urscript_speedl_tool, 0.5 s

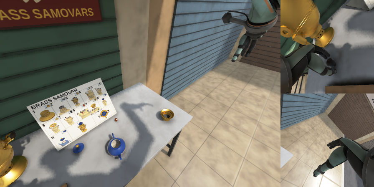R 389 159 431, 0 100 1, 81 -1 59, 81, tips 13 -10 103, 18 89 104, 3 90 105. L -535 663 85, 0 100 0, 87 0 -49, 42, tips 12 -12 105, 20 -66 105, 5 -67 105. Base. Camera 689, 1 63 78, 100 -1 0

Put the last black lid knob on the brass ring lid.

speedl(in_tool([0.000, 0.000, 0.000, 0.00, 0.00, 0.00]), a=5) # right
rq_move(0) # right
set_thumb([0.000, 0.000, 0.000]) # right
set_index([0.000, 0.000, 0.000]) # right
set_middle([0.000, 0.000, 0.000]) # right
speedl(in_tool([0.000, 0.000, 0.000, 0.00, 0.00, 0.00]), a=5) # left
rq_move(179) # left
set_thumb([0.000, -0.017, 0.002]) # left
set_index([0.000, 0.019, 0.002]) # left
set_middle([0.000, 0.019, 0.000]) # left
set_base([0.000, 0.000, 0.000])
